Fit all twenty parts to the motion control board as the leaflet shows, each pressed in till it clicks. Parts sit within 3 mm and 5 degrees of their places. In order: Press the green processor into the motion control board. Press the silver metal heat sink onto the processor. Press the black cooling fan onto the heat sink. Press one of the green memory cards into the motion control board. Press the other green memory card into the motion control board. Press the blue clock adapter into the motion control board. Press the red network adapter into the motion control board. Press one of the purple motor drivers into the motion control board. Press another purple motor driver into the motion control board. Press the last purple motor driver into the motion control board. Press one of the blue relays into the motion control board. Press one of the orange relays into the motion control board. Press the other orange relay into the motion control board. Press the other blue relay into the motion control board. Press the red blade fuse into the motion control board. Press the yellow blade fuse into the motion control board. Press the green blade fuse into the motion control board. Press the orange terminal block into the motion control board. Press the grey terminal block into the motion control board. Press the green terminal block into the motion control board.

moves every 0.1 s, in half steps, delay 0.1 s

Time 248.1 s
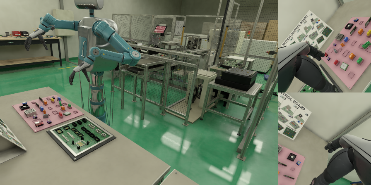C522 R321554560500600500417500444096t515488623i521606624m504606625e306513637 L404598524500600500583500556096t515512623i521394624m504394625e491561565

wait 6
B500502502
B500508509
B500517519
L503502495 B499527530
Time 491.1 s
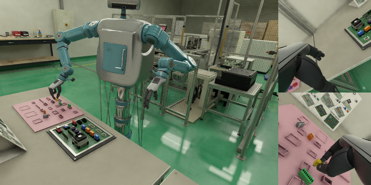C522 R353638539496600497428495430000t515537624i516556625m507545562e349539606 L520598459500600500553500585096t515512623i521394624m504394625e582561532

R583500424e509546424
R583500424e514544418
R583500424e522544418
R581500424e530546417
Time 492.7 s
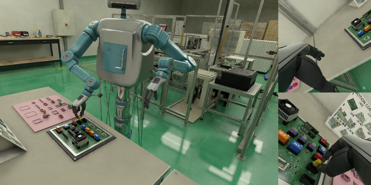C522 R412641484496600496428494430000t515537624i516556625m507545562e381567549 L520598459500600500553500585096t515512623i521394624m504394625e582561532

hold
R500500500
hold
R498502501
R498504501
R498508501
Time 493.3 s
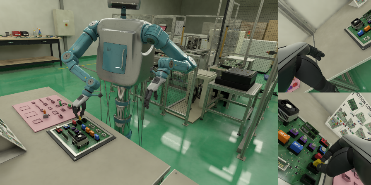C522 R412641484496600496428494430000t515537624i516556625m507545562e381567549 L520598459500600500553500585096t515512623i521394624m504394625e582561532

R500508500
R500510500
R500510500
R500508500
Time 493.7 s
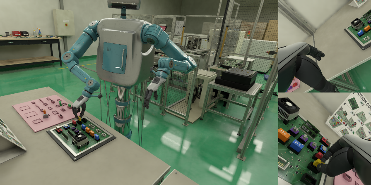C522 R412643484496600496428494430000t515537624i516556625m507545562e382568549 L520598459500600500553500585096t515512623i521394624m504394625e582561532

R500508500
R500512500
R501512502
R499510503
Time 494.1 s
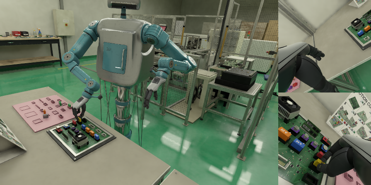C522 R412645484496600496428494430000t515538624i516556625m507545562e382569549 L520598460500600500553500585096t515512623i521394624m504394625e582561532

hold
hold
hold
R501510502t502519493i504479491m500500501
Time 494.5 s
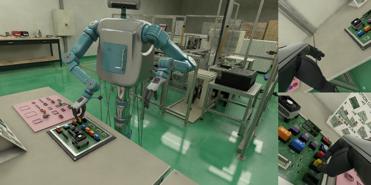C522 R412645484496600496428494430000t515538624i516556625m507545562e383569549 L520598460500600500553500585096t515512623i521394624m504394625e582561532

R501514502502500499500t504530486i506469483
R499520504t505531484i507468481
R500526506t505532484i507467481
R500532506
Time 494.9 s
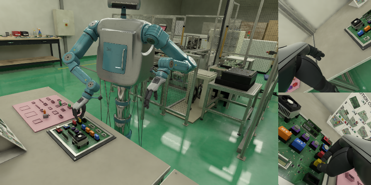C522 R412646484496600496428494430000t515538623i516555625m507545563e383569549 L520598460500600500553500585096t515512623i521394624m504394625e582561532

R500532506
hold
R500530506
hold
